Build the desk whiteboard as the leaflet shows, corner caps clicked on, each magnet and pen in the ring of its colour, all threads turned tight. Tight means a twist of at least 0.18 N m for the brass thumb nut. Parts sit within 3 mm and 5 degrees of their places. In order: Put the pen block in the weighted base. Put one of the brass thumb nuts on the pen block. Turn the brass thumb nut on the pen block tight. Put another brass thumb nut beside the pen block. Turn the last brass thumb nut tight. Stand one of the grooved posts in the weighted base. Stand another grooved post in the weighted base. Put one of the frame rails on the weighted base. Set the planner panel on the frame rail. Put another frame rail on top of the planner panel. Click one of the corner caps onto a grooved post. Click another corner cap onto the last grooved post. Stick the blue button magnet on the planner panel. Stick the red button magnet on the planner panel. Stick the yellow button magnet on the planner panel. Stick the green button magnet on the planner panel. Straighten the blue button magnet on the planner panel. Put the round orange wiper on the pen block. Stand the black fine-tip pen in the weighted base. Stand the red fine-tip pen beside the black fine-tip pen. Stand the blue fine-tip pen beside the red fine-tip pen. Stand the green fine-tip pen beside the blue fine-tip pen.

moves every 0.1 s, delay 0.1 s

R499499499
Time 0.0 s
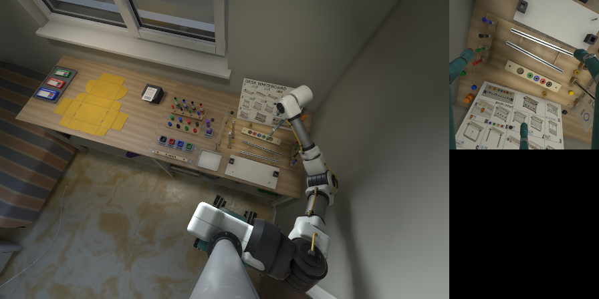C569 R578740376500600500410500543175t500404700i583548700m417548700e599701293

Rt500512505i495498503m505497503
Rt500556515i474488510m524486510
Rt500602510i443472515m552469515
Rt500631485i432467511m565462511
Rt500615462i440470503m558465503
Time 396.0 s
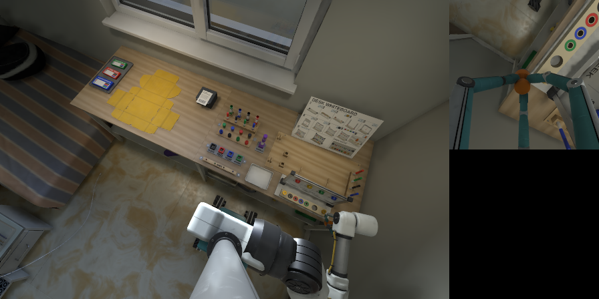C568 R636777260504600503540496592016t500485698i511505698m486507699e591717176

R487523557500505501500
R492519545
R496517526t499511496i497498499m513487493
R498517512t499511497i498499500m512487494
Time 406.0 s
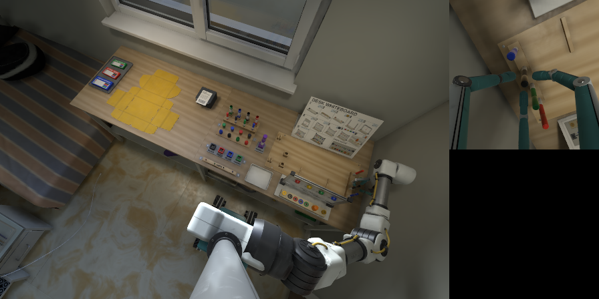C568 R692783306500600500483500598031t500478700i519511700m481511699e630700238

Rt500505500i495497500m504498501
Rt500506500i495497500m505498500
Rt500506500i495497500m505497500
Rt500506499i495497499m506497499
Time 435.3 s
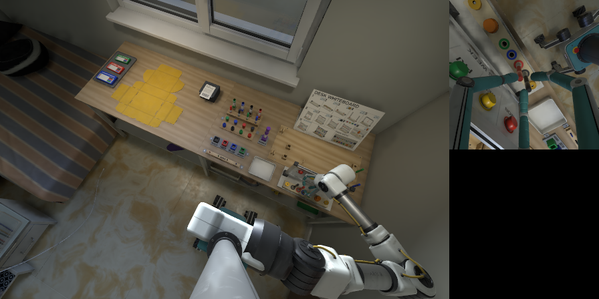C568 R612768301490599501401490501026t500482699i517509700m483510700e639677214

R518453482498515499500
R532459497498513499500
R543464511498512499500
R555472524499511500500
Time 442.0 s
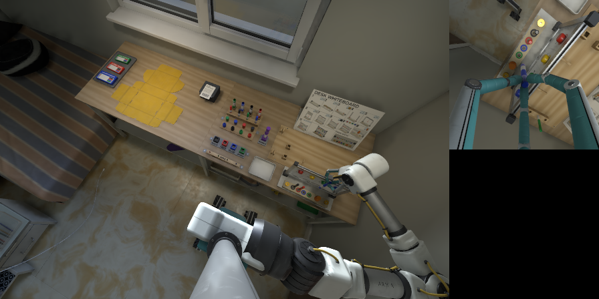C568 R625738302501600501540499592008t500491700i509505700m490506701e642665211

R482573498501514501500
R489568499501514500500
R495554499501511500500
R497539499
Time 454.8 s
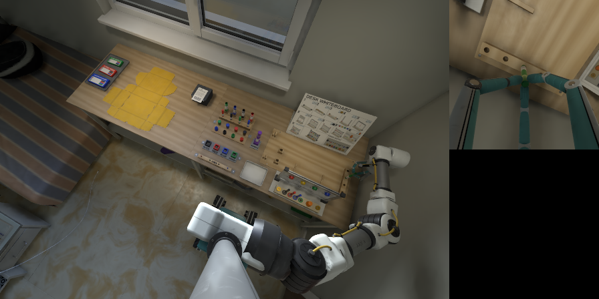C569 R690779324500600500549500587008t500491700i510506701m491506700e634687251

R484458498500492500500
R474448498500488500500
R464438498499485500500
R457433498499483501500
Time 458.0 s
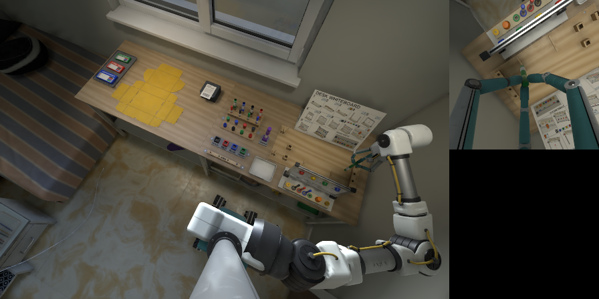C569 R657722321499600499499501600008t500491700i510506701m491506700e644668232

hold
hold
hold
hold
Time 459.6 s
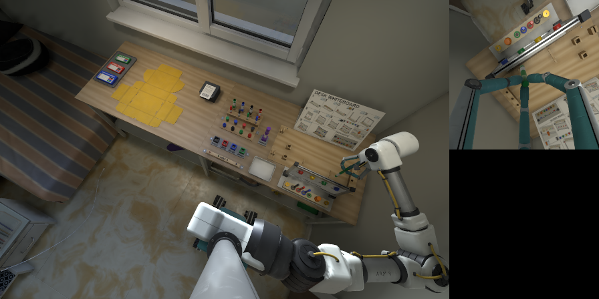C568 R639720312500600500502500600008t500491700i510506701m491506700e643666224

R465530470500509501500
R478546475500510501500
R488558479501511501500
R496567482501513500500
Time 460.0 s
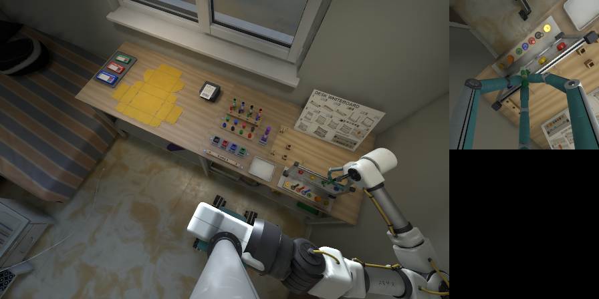C568 R627734302500600500514500599008t500491700i510506701m491506700e642664211

R500570485501516500500
R501568488501522500500
R500563490502527501500
R497548493502528500500
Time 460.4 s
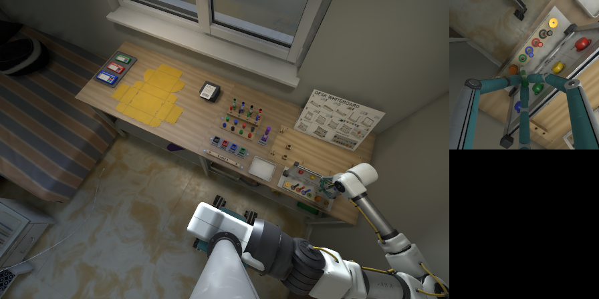C568 R628758297499600501537499593008t500491700i510506701m491506700e640668207

R494534495502525500500
R493524498502517500500
R495520499
R497515500
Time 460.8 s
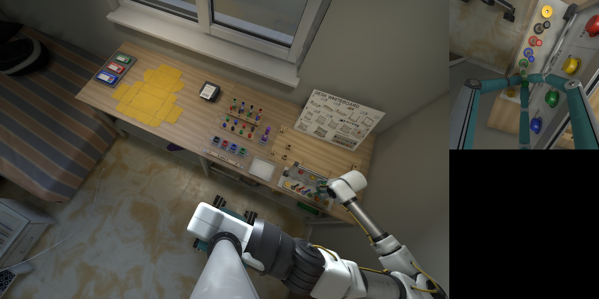C568 R627768296499600503557498582008t500491700i510506701m491506700e640670207

R498510500
R499505500
R499503500
hold
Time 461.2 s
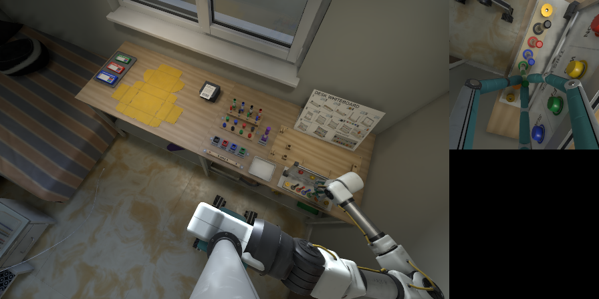C568 R626772297499600504558497582008t500491700i510506701m491506700e639672207

hold
hold
R499500499502500500500
R499501498503500501500
R499503498
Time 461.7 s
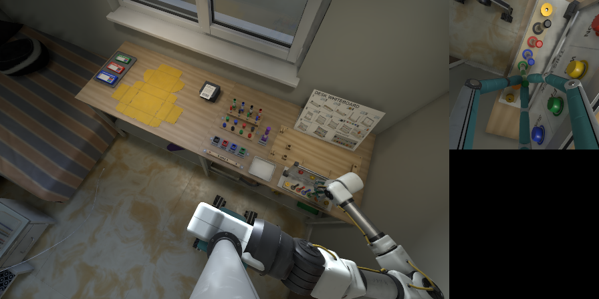C568 R626772297499600505558497582008t500491700i510506701m491506700e639673207

R499503499
R499504500
R498505500
R498504499
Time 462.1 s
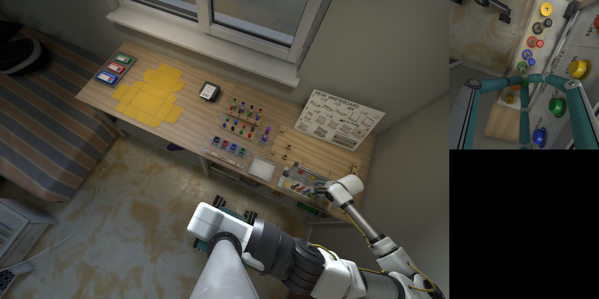C568 R627774296498600506558496582008t500491700i510506701m491506700e639672206

hold
hold
hold
R499502500
R498505500
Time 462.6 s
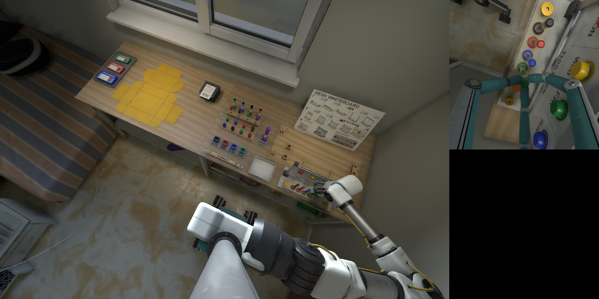C568 R626775296498600506558496582008t500491700i510506701m491506700e639672206

R498509500e501499502
R499509500e501499502
R499508500e500501500
R499505499e499502499
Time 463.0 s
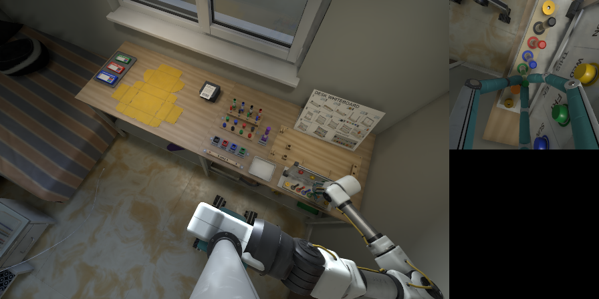C568 R626778297498600506558496582008t500491700i510506701m491506700e639673207

R498503499
hold
hold
hold
hold
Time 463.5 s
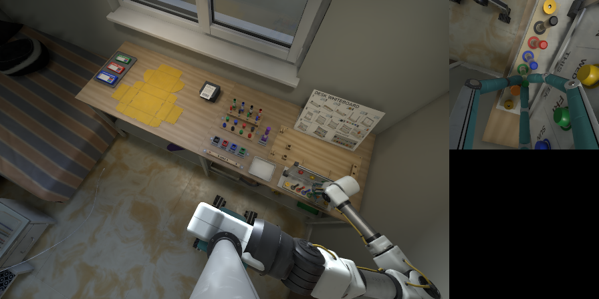C568 R626780297498600506558496582008t500491700i510506701m491506700e639674207

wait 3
R498499500
hold
hold
Rt500501500i498499500m501499500
Rt500501500i500500501m500500501
Rt500499500i501500500m499500500
Rt500499499i501500499m499500499
Rt500498500i502501499m498501499
Rt500497500i502501500m497501500
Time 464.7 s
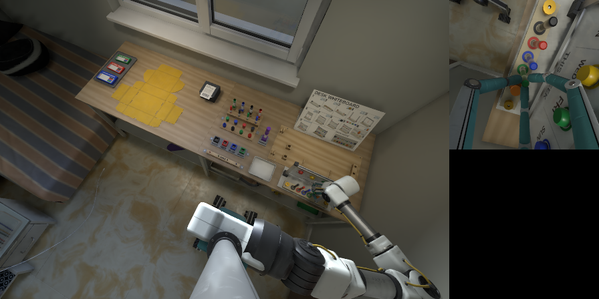C568 R626780297498600506558496582011t500489700i512507701m490507700e639674207

Rt500492500i506503499m493504500
Rt500489500i507504499m492504500
hold
Rt500496500
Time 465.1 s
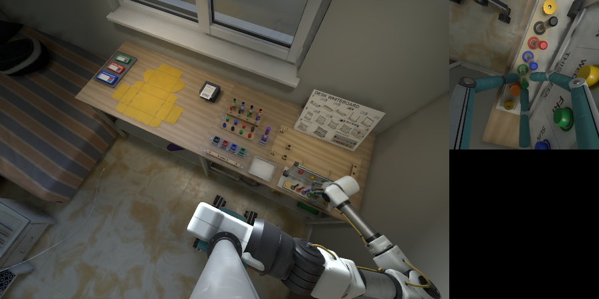C568 R626780297498600506558496582025t500481700i517510700m484510700e639674207

hold
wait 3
R499494500
R499486500i499500500
R498479499
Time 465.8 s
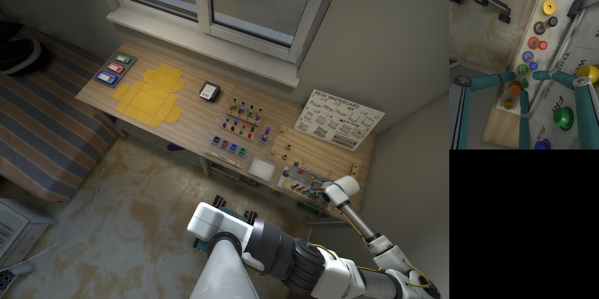C568 R626778297498600506558496582033t500477700i520511700m481511700e639674207

R496477498
R492481498
R485486498
R481490497
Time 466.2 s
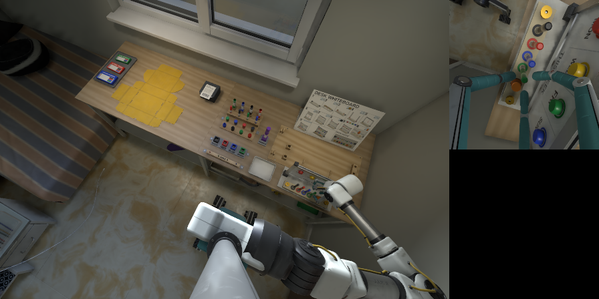C568 R625773296499600506558496582032t500477700i519511700m481511700e639671206

R480489496
R482487496
R484484496
R487485498
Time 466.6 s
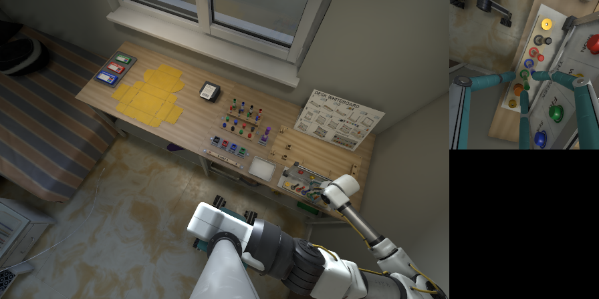C568 R619769295499600506558496581032t500477700i519511700m481511700e639670205

R491488498
R493492499
R496495499
hold
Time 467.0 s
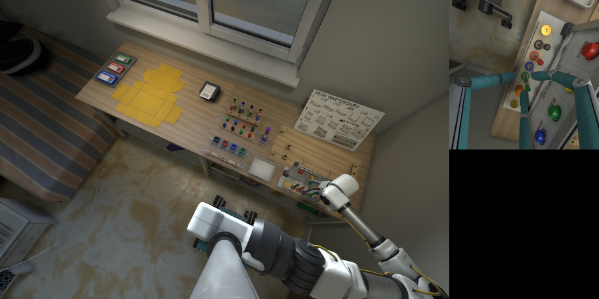C568 R616765295499600506558496581032t500477700i519511700m481511700e640669205

R497497500
hold
hold
hold
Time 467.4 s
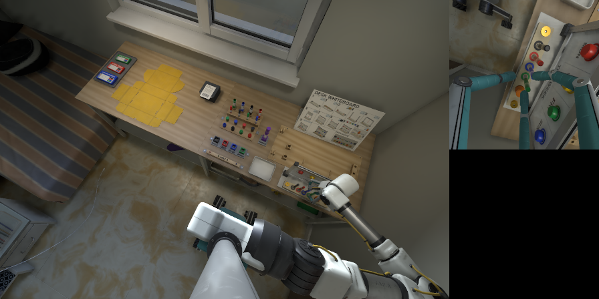C568 R616765295498600506558496582032t500477700i519511700m481511700e640669205

hold
R499499499
hold
hold
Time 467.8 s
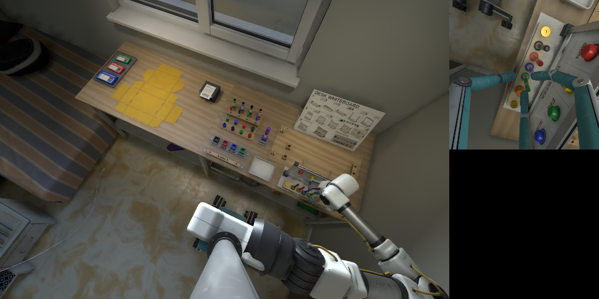C568 R616765295498600506558496582032t500477700i519511700m481511700e640669205

hold
hold
hold
hold
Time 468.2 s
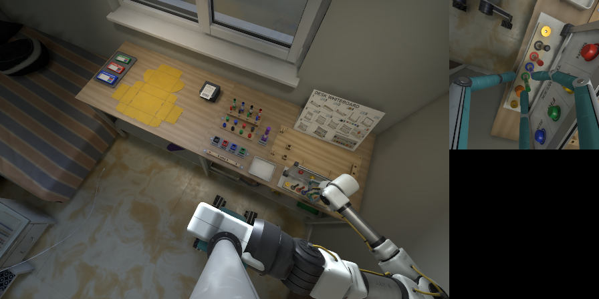C568 R616765295498600506558496582032t500477700i519511700m481511700e640669205

done
